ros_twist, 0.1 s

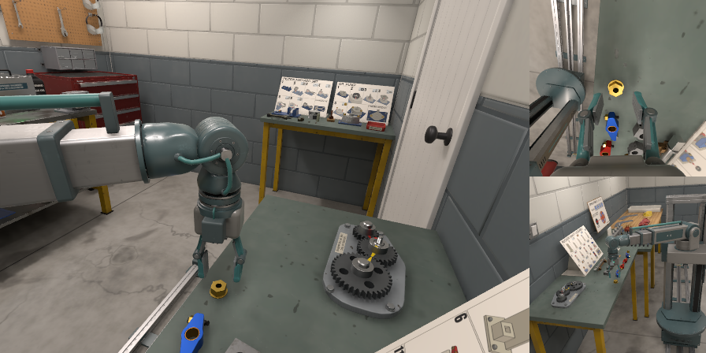R 412 -454 54, 0 -1 -100, 23 -97 1, 48. Base. Camera 71 -628 399, 88 27 -39, 32 -94 7

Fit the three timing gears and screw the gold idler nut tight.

twist: {linear: {x: -0.003, y: -0.001, z: -0.008}, angular: {x: 0.00, y: 0.00, z: 0.00}}
gripper: {position: 0.048}
cmd_vel: {linear: {x: 0.000, y: 0.000}, angular: {z: 0.00}}
